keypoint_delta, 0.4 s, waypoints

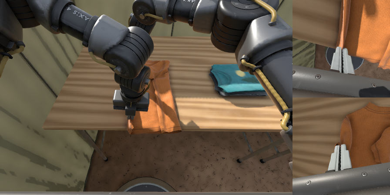R -76 395 556, -31 88 36, 95 26 20, 2. L -59 453 265, -12 99 0, 99 12 -1, 2. Base. Head 0 52. Camera 1291, 0 79 62, 100 0 0

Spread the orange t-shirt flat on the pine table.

R546503505511506495503506484 L531503500476498499485497499 B500500500 E500499
